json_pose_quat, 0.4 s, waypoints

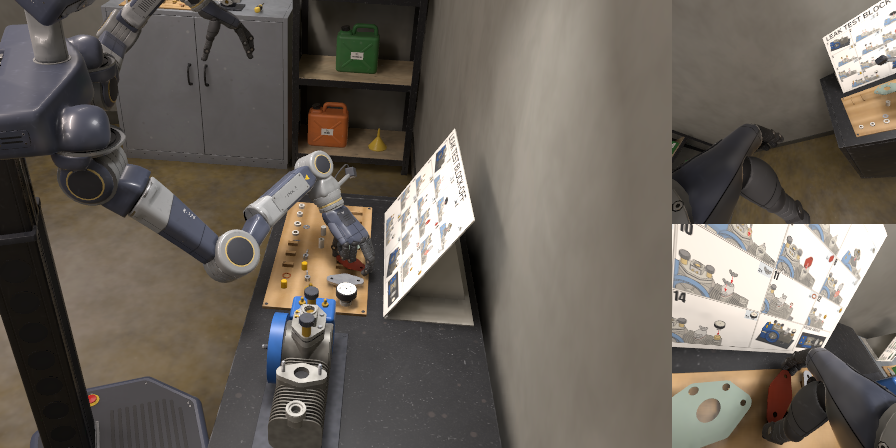R 604 -196 17, -1 0 -100, 50 -87 0, 79, tips 15 0 124, 24 95 126, 6 94 125, -10 40 66, -22 39 60. L 422 299 359, 0 0 -100, -100 0 0, 96, tips 15 12 123, 21 -106 124, 4 -106 125, -13 -107 122, -28 -104 102. Base. Camera 155 -1294 887, 29 79 -55, 95 -32 4
{"right": {"position": [0.604, -0.196, 0.017], "rotation": [0.001, -0.966, -0.260, 0.003], "gripper": 0.079, "thumb": [0.015, 0.000, 0.124], "index": [0.024, 0.095, 0.126], "middle": [0.006, 0.094, 0.125], "ring": [-0.010, 0.040, 0.066], "little": [-0.022, 0.039, 0.060]}, "left": {"position": [0.422, 0.299, 0.359], "rotation": [0.001, 0.707, -0.707, -0.001], "gripper": 0.096, "thumb": [0.015, 0.012, 0.123], "index": [0.021, -0.106, 0.124], "middle": [0.004, -0.106, 0.125], "ring": [-0.013, -0.107, 0.122], "little": [-0.028, -0.104, 0.102]}, "base": [0.000, 0.000, 0.000]}

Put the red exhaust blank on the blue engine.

{"right": {"gripper": 0.062, "thumb": [0.015, 0.008, 0.125], "index": [0.024, 0.090, 0.126], "middle": [0.006, 0.091, 0.125], "ring": [-0.010, 0.040, 0.061], "little": [-0.020, 0.039, 0.056]}, "left": {"rotation": [0.000, 0.707, -0.707, -0.001]}}
